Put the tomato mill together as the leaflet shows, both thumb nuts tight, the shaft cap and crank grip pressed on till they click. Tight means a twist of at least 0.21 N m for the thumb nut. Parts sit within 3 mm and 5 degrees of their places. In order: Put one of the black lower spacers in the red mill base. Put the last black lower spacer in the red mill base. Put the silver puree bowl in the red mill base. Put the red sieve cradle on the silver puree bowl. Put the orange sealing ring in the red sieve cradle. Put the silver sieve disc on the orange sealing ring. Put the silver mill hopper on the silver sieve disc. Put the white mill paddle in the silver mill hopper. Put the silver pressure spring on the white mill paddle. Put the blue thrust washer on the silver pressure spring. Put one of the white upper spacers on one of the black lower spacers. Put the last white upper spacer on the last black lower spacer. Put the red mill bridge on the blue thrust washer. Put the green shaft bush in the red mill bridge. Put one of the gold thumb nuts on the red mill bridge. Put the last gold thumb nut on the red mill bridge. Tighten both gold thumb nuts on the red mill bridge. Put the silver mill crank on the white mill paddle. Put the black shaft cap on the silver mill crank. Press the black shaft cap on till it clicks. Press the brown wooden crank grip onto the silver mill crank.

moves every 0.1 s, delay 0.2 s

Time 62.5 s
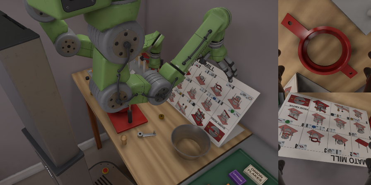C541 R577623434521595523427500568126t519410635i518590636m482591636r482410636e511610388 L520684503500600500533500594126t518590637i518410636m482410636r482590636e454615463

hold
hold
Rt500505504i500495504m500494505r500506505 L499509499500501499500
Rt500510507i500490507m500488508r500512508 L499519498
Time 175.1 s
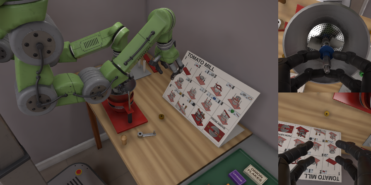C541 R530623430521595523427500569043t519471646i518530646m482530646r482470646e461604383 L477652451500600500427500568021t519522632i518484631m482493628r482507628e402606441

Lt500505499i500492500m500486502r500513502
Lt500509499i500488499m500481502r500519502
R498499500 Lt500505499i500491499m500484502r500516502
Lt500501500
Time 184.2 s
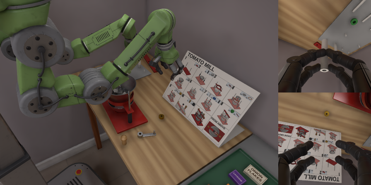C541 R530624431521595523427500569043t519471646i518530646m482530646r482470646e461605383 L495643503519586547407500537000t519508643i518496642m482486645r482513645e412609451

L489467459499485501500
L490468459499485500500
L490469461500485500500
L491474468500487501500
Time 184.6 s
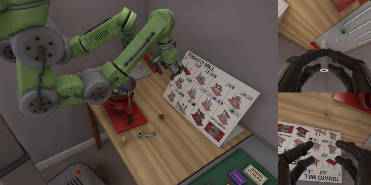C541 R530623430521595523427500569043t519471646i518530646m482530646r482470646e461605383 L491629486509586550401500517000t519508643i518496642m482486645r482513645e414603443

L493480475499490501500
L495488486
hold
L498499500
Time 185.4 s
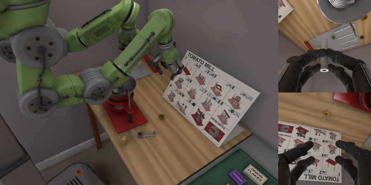C541 R530623431521595523427500569043t519471646i518530646m482530646r482470646e461605383 L487617471499587550400500497000t519508643i518496642m482486645r482513645e417593437

B498499500
B492493500
B481483500
B471473500
B462466500
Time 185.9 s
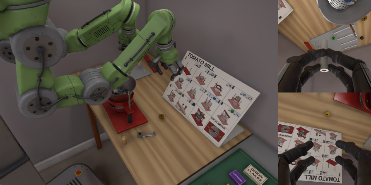C541 R530624429521595522427500569043t519471646i518530646m482530646r482470646e461605381 L487618469499587550400500497000t519508643i518496642m482486645r482513645e417592435

B457461499
B454459499
B456460500
B460464500
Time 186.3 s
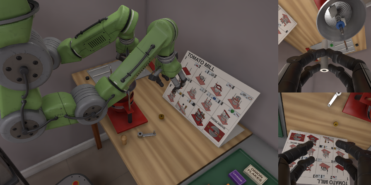C541 R530623405521595523427500569043t519471646i518530646m482530646r482470646e460605361 L487617445499587550400500498000t519508643i518496642m482486645r482513645e416592415

B467470500
B476478500
B487488500
hold
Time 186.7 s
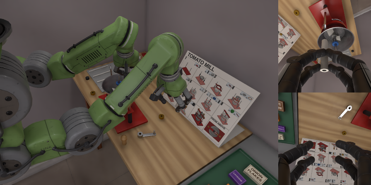C541 R530623383521595523427499569043t519470646i518530646m482530646r482470646e460605338 L487617423499586550400500497000t519508643i518496642m482486645r482513645e416593392

hold
hold
hold
hold
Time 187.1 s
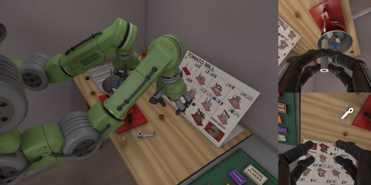C541 R529623381521595523427500569043t519470646i518530646m482530646r482470646e460605334 L486617422499587550400500498000t519508643i518496642m482486645r482513645e416593388

hold
hold
hold
hold
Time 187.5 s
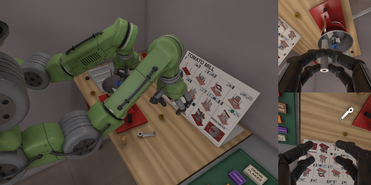C541 R530623381521595523427500569043t519470646i518530646m482530646r482470646e460605334 L487617421499587550400500498000t519508643i518496642m482486645r482513645e416592387

hold
hold
hold
L498505500
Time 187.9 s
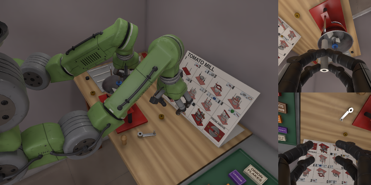C541 R530624381521595523427500569043t519470646i518530646m482530646r482470646e460605334 L487617421499587550400500498000t519508643i518496642m482486645r482513645e416593387

L498511502
L498511503
L498506502
hold
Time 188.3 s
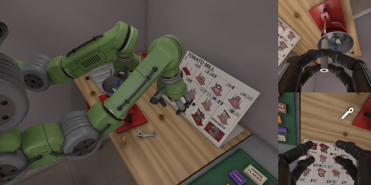C541 R530623381521595523427500569043t519470646i518530646m482530646r482470646e460605334 L487620422499587550400500498000t519508643i518496642m482486645r482513645e416594388

L499500500
hold
hold
hold
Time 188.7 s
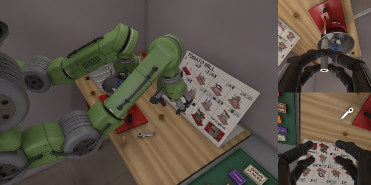C541 R530624381521595523427500569043t519470646i518530646m482530646r482470646e460605334 L487622422499587550400500498000t519508643i518496642m482486645r482513645e416596388

hold
L498499500
L498499499500499500500
L498500495
L498501493499500500500
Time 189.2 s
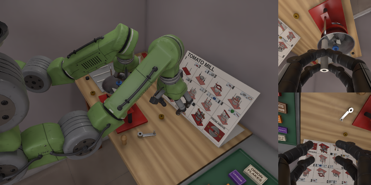C541 R530623381521595523427500569043t519470646i518530646m482530646r482470646e460605334 L487621422499587550400500497000t519508643i518496642m482486645r482513645e416596388

L498502492
L498503494
L499503496
L499502498
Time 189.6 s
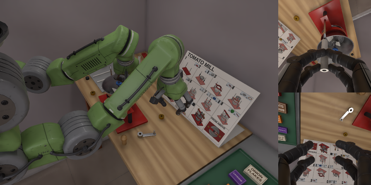C541 R530623381521595523427500569043t519470646i518530646m482530646r482470646e460605334 L487622419498587549400500497000t519508643i518496642m482486645r482513645e416596387

L498501499
hold
hold
hold
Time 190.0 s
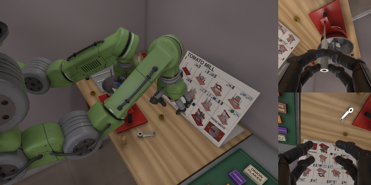C541 R530624381521595523427500569043t519470646i518530646m482530646r482470646e460605334 L487624418498587549400500497000t519508643i518496642m482486645r482513645e415597387

L499500500499499499500
hold
L499501501
L498502501
L498502500
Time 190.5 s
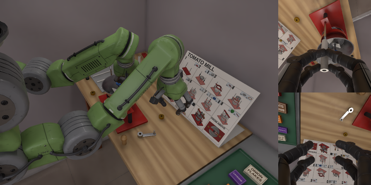C541 R530623381521595523427500569043t519470646i518530646m482530646r482470646e460605334 L487624418499587549400500496000t519508643i518496642m482486645r482513645e416597387

L498502500
L498503500
L498503500
hold
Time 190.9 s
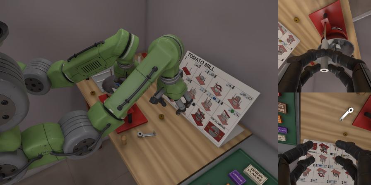C541 R530623381521595523427500569043t519470646i518530646m482530646r482470646e460605334 L487625419498587548400500496000t519508643i518496642m482486645r482513645e415598387

hold
hold
L498514500
L498528500
L498535500
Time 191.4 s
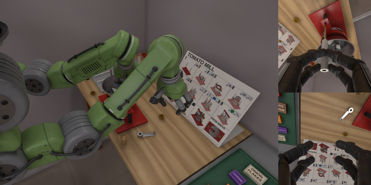C541 R530624381521595523427500569043t519470646i518530646m482530646r482470646e460605334 L487626419499587549400500496000t519508643i518496642m482486645r482513645e415598387

L499536500500500500500
L499537500
L498535499
L498528499
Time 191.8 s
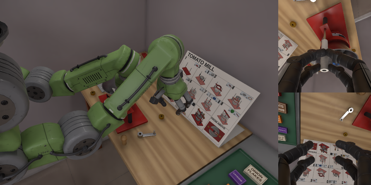C541 R530623381521595523427500569043t519470646i518530646m482530646r482470646e460605334 L487640419498587549400500496000t519508643i518496642m482486645r482513645e414607387

L498519500
L498511500
L498508500
hold
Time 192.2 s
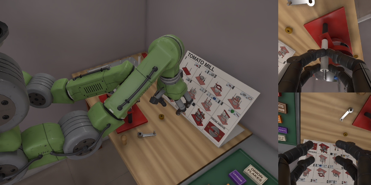C541 R530623381521595523427500569043t519470646i518530646m482530646r482470646e460605334 L487652419498587549400500496000t519508643i518496642m482486645r482513645e412613387

hold
hold
hold
hold
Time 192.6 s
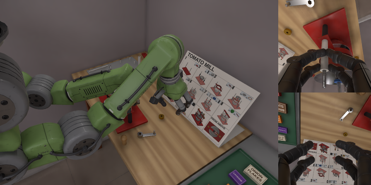C541 R530624381521595523427500569043t519470646i518530646m482530646r482470646e460605334 L487654419498587549400500496000t519508643i518496642m482486645r482513645e412614387

Lt500496498i500506497m500515493r500485493
Lt500507501i500493501m500502498r500498498
Lt500518503i500479504m500489501r500511501
Lt500520503i500476504m500485501r500515501
Lm500485502r500515502
Lm500492501r500508501
hold
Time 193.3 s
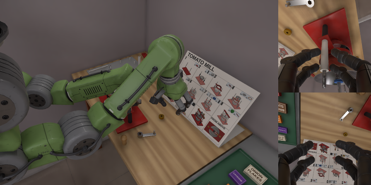C541 R530623381521595523427500569043t519470646i518530646m482530646r482470646e460605334 L487654419498587549400500496027t519523646i518480646m482478646r482521646e412614387

hold
L498490500
L498475500
L498463507499502500500
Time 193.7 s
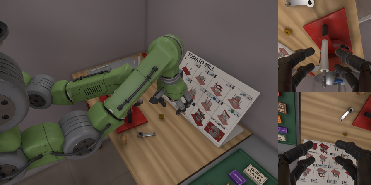C541 R530623381521595523427500569043t519470646i518530646m482530646r482470646e460605334 L487654419498587549400500496041t519529647i518472646m482471647r482529647e412614387

L498458518498506500500
Re501501501 L497463532497510500500e499484516
L495473544496514501500
L495481551495516501500
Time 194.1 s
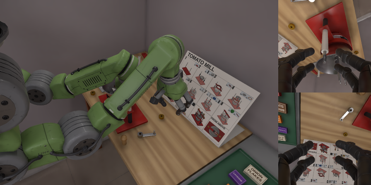C541 R530624381521595523427500569043t519470646i518530646m482530646r482470646e460605334 L487641422500588547400500500041t519529647i518472646m482471647r482529647e413609389

L495484553495516501500
L496491552495516501500
L496501551495516501500
L495513549496516501500
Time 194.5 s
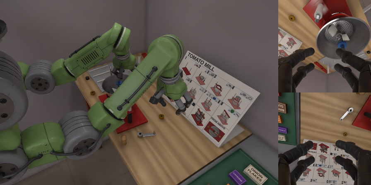C541 R529623381521595523427500569043t519470646i518530646m482530646r482470646e460605334 L486632442509591540403500522041t519529647i518472646m482471647r482529647e411605399

L495521547496515501500
L496526546496515502500
L496528546496515502500
L496531543497514501500
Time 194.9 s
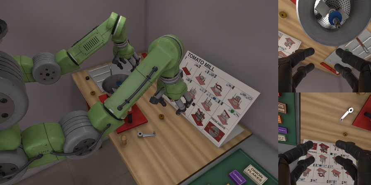C541 R530623381521595523427500569043t519470646i518530646m482530646r482470646e460605334 L485636463515594530410500544041t519529647i518472646m482471647r482529647e411605411

L496535538498512501500
L497534531498510501500
L498529523498508501500
L498518514499505500500
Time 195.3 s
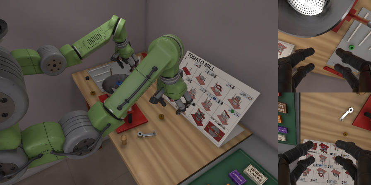C541 R529623381521595523427500569043t519470646i518530646m482530646r482470646e460605334 L484650482517596522421500562041t519529647i518472646m482471647r482529647e412603423

L498508505
hold
hold
L499499498
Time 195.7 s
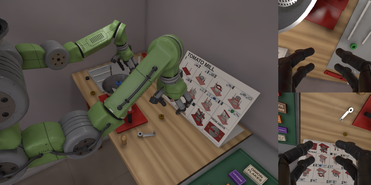C541 R529623381521595523427500569043t519470646i518530646m482530646r482470646e460605333 L483658489517597518426501568041t519529647i518472646m482471647r482529647e413601428

hold
hold
L500500499
hold
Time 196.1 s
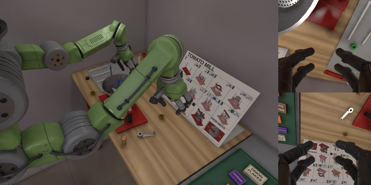C541 R529623381521595523427500569043t519470646i518530646m482530646r482470646e460605333 L483658489517597518426500568041t519529647i518472646m482471647r482529647e413602428

hold
hold
B502501500
B509505500
B518511500
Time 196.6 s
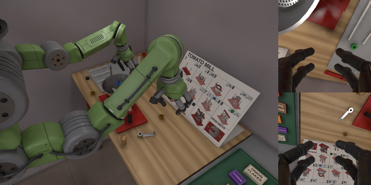C541 R529623381521595523427500569043t519470646i518530646m482530646r482470646e460605333 L484658488517597518426500568041t519529647i518472646m482471647r482529647e413602428

B527517500
B535521500
B541525500
B545528499
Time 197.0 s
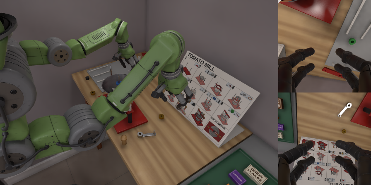C541 R531623390521595523427499569043t519470646i518530646m482530646r482470646e462605342 L485658497517597519426500568041t519529647i518472646m482471647r482529647e415601436

B548530499
B549530500
B547529500
B545528500
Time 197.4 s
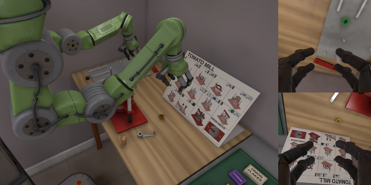C541 R536624414521595522428500569043t519470646i518530646m482530646r482470646e466605363 L491659521517597518426501568041t519529647i518472646m482471647r482529647e419601457

B541525500
B535521500
B527517500
L499497496501500500500 B519512500
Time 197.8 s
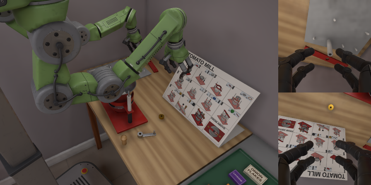C541 R541624435521595522428500569043t519470646i518530646m482530646r482470646e470605385 L495659542517597518426501568041t519529647i518472646m482471647r482529647e424602479

B509506500
hold
hold
hold
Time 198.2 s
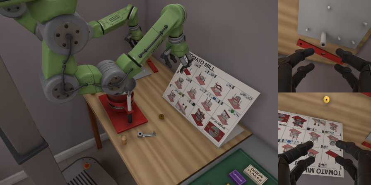C541 R542624443521595522428500569043t519470646i518530646m482530646r482470646e472605395 L496659551517597518426500568041t519529647i518472646m482471647r482529647e425602489

hold
hold
hold
hold
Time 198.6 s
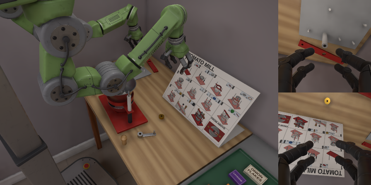C541 R542623441521595523428500569043t519470646i518530646m482530646r482470646e472605395 L496658549517597519427500568041t519529647i518472646m482471647r482529647e426602489

hold
hold
hold
L496508495
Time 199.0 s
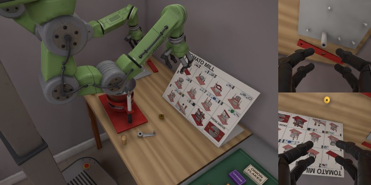C541 R542624443521595522427500569043t519470646i518530646m482530646r482470646e472605395 L496659550517597519426500568041t519529647i518472646m482471647r482529647e426602489

L493518492
L492520491
L494514493
L496507495
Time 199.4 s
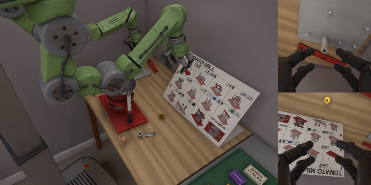C541 R542623442521595523428500569043t519470646i518530646m482530646r482470646e472605395 L495663547517597519426500568041t519529647i518472646m482471647r482529647e424604487

hold
hold
hold
hold
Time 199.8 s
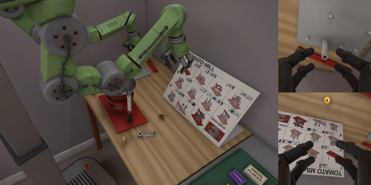C541 R542623442521595523428500569043t519470646i518530646m482530646r482470646e472605395 L494666546517597519426500568041t519529647i518472646m482471647r482529647e423607485

hold
L498500500
L497499501
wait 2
L499500499
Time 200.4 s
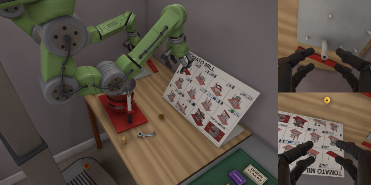C541 R542623442521595523428500569043t519470646i518530646m482530646r482470646e472605395 L494666546517597519426500568041t519529647i518472646m482471647r482529647e422607486

hold
L500505499501501500500
L500514500
L500520500
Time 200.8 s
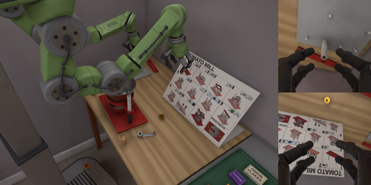C541 R542623442521595523428500569043t519470646i518530646m482530646r482470646e472605395 L494667546517597519427500568041t519529647i518472646m482471647r482529647e422607486

L500519500500500499500
L500514500
L499510499
L498505499
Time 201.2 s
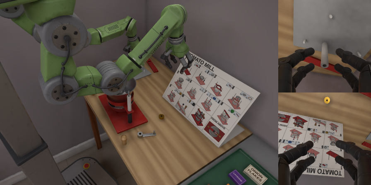C541 R542623442521595523428500569043t519470646i518530646m482530646r482470646e472605395 L494675546518597519427500568041t519529647i518472646m482471647r482529647e423608486

hold
hold
L499499500
hold
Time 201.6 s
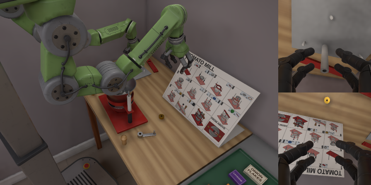C541 R542623442521595523428500569043t519470646i518530646m482530646r482470646e472605395 L494677546518597519427500568041t519529647i518472646m482471647r482529647e423609486

Lt500494500i500505500m500506500r500494500
Lt500489500i500511500m500512500r500488500
Lt500488500i500511500m500512500r500487500
Lt500488500i500512500m500513500r500487500
Lt500498499i500503499m500504499r500496499
